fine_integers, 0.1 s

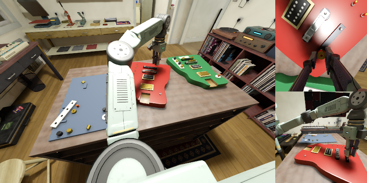R 803 -305 104, 1 -4 -100, 96 27 0, 22. Base. Head -14 48. Camera 232 -19 466, 65 -16 -74, -24 -97 0
80294,-30529,10355,18794,24766,-364,2164,0,0,0,-2426,8379

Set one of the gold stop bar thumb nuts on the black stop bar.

80296,-30531,10051,18801,24772,-345,8,-2,2,0,-2415,8379
